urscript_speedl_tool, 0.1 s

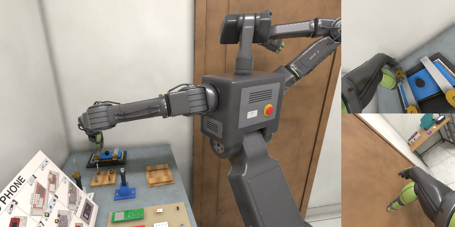R 515 -8 1128, 9 14 99, 97 20 -12, 96, tips 15 -12 123, 21 106 124, 4 106 125, -13 107 122, -28 104 102. L -405 517 996, -1 100 -1, 16 -1 -99, 18, tips 16 -31 124, 24 -64 125, 6 -64 125, -10 -40 59, -21 -40 53. Base. Camera 578, -1 32 95, 100 2 0

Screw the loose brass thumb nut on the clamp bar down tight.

speedl(in_tool([0.000, 0.000, 0.000, 0.00, 0.00, 0.00]), a=5) # right
rq_move(0) # right
set_thumb([0.000, 0.000, 0.000]) # right
set_index([0.000, 0.000, 0.000]) # right
set_middle([0.000, 0.000, 0.000]) # right
set_ring([0.000, 0.000, 0.000]) # right
set_little([0.000, 0.000, 0.000]) # right
speedl(in_tool([0.005, 0.001, -0.002, 0.03, -0.01, 1.32]), a=5) # left
rq_move(246) # left
set_thumb([0.000, 0.000, 0.000]) # left
set_index([0.000, 0.000, 0.000]) # left
set_middle([0.000, 0.000, 0.000]) # left
set_ring([0.000, 0.000, 0.000]) # left
set_little([-0.002, -0.006, -0.011]) # left
set_base([0.000, 0.000, 0.00])
